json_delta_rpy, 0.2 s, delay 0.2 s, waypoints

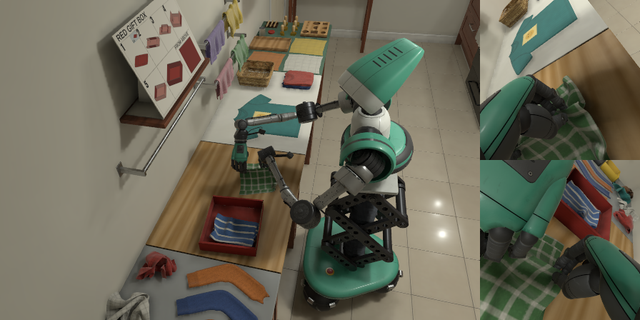R 563 37 60, 0 -1 -100, -15 99 -1, 0, tips 17 46 122, 21 59 126, 5 54 124, -12 51 122, -28 52 109. L 439 12 62, 0 0 -100, -19 98 0, 0, tips 16 -45 122, 22 -57 126, 3 -53 124, -12 -50 122, -27 -51 109. Base. Camera 195 1247 1303, 22 -70 -68, -97 -25 -6

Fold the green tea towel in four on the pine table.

{"right": {"position": {"x": -0.2, "y": 0.5, "z": 5.3}, "rotation": {"roll": 0.0, "pitch": 0.1, "yaw": 0.0}, "thumb": {"thumb_x": 4.6, "thumb_y": 33.0, "thumb_z": -21.2}, "index": {"index_x": -1.5, "index_y": -25.8, "index_z": -12.1}, "middle": {"middle_x": 0.1, "middle_y": -9.5, "middle_z": -4.4}, "ring": {"ring_x": 0.0, "ring_y": 0.8, "ring_z": 0.0}, "little": {"little_x": 0.1, "little_y": 0.0, "little_z": 0.0}}, "left": {"position": {"x": -0.3, "y": -0.7, "z": 5.7}, "rotation": {"roll": 0.2, "pitch": 0.3, "yaw": 0.4}, "thumb": {"thumb_x": 5.6, "thumb_y": -33.3, "thumb_z": -21.0}, "index": {"index_x": -2.9, "index_y": 24.8, "index_z": -11.8}, "middle": {"middle_x": 1.5, "middle_y": 9.4, "middle_z": -5.2}, "ring": {"ring_x": 0.0, "ring_y": -0.5, "ring_z": -0.1}, "little": {"little_x": -0.1, "little_y": -1.7, "little_z": 0.0}}, "base": {"forward": -0.2, "left": -0.6, "turn_left": 0.0}}
